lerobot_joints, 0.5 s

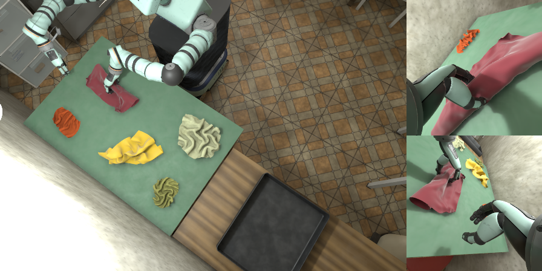R joints 95 71 -40 83 131 -94 3, 666 -234 97, 0 0 -100, 50 87 0, 31, tips 12 18 104, 18 61 105, 3 61 105. L joints 131 41 -92 104 93 -89 120, 596 -30 17, 0 0 -100, -100 7 0, 32, tips 13 -17 104, 18 -61 106, 3 -62 105. Torso joints 38. Base. Camera 797 667 1245, -20 -15 -97, -57 82 -1
{"right_j1.pos": 95.1, "right_j2.pos": 71.1, "right_j3.pos": -40.3, "right_j4.pos": 83.0, "right_j5.pos": 130.9, "right_j6.pos": -94.0, "right_j7.pos": 2.9, "right_grip.pos": 38, "right_thumb_x.pos": 12.5, "right_thumb_y.pos": 17.6, "right_thumb_z.pos": 104.2, "right_index_x.pos": 17.7, "right_index_y.pos": 60.8, "right_index_z.pos": 105.0, "right_middle_x.pos": 3.5, "right_middle_y.pos": 60.9, "right_middle_z.pos": 104.7, "left_j1.pos": 131.1, "left_j2.pos": 41.3, "left_j3.pos": -91.7, "left_j4.pos": 104.3, "left_j5.pos": 93.0, "left_j6.pos": -89.1, "left_j7.pos": 120.4, "left_grip.pos": 39, "left_thumb_x.pos": 12.5, "left_thumb_y.pos": -17.1, "left_thumb_z.pos": 104.2, "left_index_x.pos": 18.0, "left_index_y.pos": -61.0, "left_index_z.pos": 105.5, "left_middle_x.pos": 3.4, "left_middle_y.pos": -61.9, "left_middle_z.pos": 105.1, "t1.pos": 38.3, "forward.pos": 0.0, "left.pos": 0.0, "turn_left.pos": 0.0}

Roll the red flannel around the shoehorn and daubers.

{"right_j1.pos": 95.1, "right_j2.pos": 71.1, "right_j3.pos": -40.2, "right_j4.pos": 83.1, "right_j5.pos": 130.9, "right_j6.pos": -94.0, "right_j7.pos": 3.0, "right_grip.pos": 38, "right_thumb_x.pos": 12.6, "right_thumb_y.pos": 17.8, "right_thumb_z.pos": 104.7, "right_index_x.pos": 17.6, "right_index_y.pos": 60.7, "right_index_z.pos": 105.5, "right_middle_x.pos": 3.4, "right_middle_y.pos": 60.8, "right_middle_z.pos": 104.8, "left_j1.pos": 131.8, "left_j2.pos": 41.6, "left_j3.pos": -91.4, "left_j4.pos": 104.1, "left_j5.pos": 94.1, "left_j6.pos": -89.5, "left_j7.pos": 119.9, "left_grip.pos": 21, "left_thumb_x.pos": 13.6, "left_thumb_y.pos": -27.0, "left_thumb_z.pos": 102.4, "left_index_x.pos": 17.1, "left_index_y.pos": -54.9, "left_index_z.pos": 104.2, "left_middle_x.pos": 3.4, "left_middle_y.pos": -58.0, "left_middle_z.pos": 104.2, "t1.pos": 38.3, "forward.pos": 0.0, "left.pos": 0.0, "turn_left.pos": 0.0}
